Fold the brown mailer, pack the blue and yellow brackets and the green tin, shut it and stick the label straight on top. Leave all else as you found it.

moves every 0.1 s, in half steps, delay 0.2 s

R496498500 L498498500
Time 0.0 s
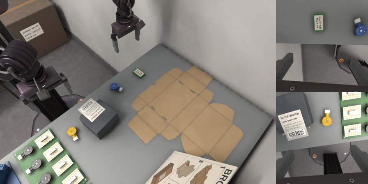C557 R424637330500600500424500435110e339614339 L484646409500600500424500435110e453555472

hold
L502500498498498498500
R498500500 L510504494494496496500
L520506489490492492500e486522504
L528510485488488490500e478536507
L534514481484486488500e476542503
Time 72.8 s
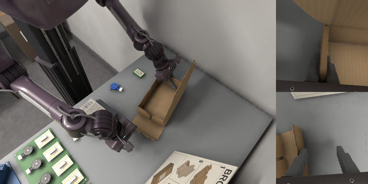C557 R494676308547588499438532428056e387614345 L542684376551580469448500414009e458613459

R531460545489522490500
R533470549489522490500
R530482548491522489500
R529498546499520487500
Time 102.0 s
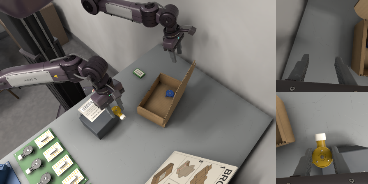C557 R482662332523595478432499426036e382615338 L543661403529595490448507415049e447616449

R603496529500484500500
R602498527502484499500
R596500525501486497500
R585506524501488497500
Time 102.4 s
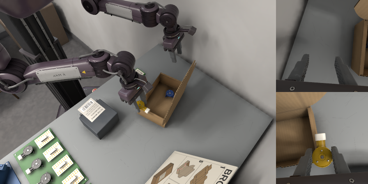C557 R508661339526595481443500418036e404612344 L543661403529595490448507415049e446616449

R555528515501492497500
R520556506
R500574500
R495578498e515492500
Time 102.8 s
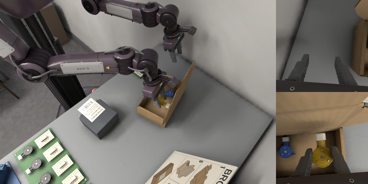C557 R521668343528595483448500414036e416608349 L543662403529595490448507415049e446616449

R495566498500500500500e517490495
R496550495
R496532500
R496520500
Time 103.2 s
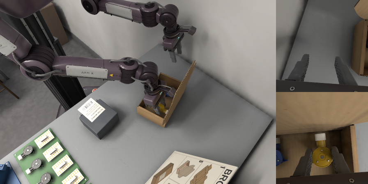C557 R521681342528595483448500414036e418607349 L543661403529595490448507415049e446616449

R496510500
hold
hold
hold
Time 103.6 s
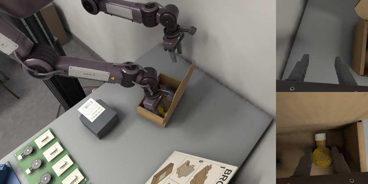C557 R521686342528595483448500414036e419606349 L543661403529595490448507415049e446616449

hold
hold
R495498498
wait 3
R497498499500500500514 L491498500500500500510
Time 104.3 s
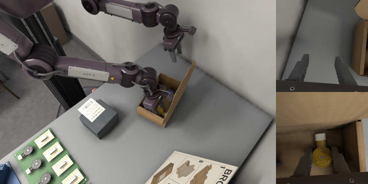C557 R521686342528595483448500414036e419606349 L543661403529595490448507415049e446616449

R498492501 L480498500501502502500
R498460501 L448498501500506504500
R497424499 L415498501500510504500
R495408498 L400498501500510504500
R489414496 L398500502501510506500
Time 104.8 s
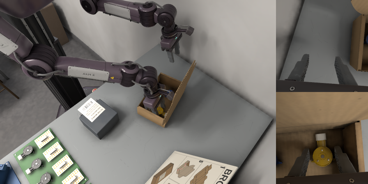C557 R521680342528595483448500414050e416608348 L536662403526596489445506417059e439616452

R475434478498500501500 L402514502501512506500
R454456461497500503500 L406528500501512506500
R434480444498502505500 L402536500499512507500
R420492433498502505500 L400538501499512507500
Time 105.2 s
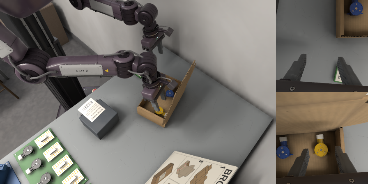C557 R517663339528595483449499414050e410610344 L514664404521597487438503422059e425615461

R412498430496500506500 L415532501501510506500
R413500431496500506500 L439522501
R431500443498500505500 L470512500501502502500
R451500458497500503500
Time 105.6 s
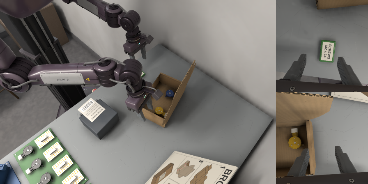C557 R498661323523595480448495415050e395614341 L494671404516598486432501427059e414611467

R475500478
hold
hold
R496498502 L496498502
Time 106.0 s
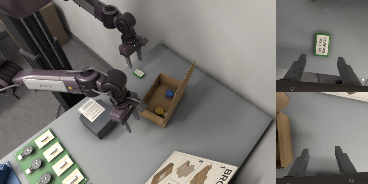C557 R491662317522595479448493415050e389615340 L493672404515598486432500427059e414611468

L496502502
L501522497
L507542495
L508548494
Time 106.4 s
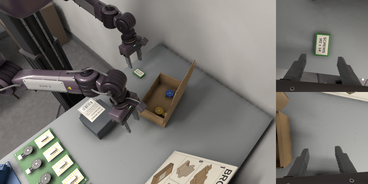C557 R491661317522595479448493415050e389615340 L493673404515598486432500427059e414611467

L508548494
L505540496
L503530497
L500516500e497502484
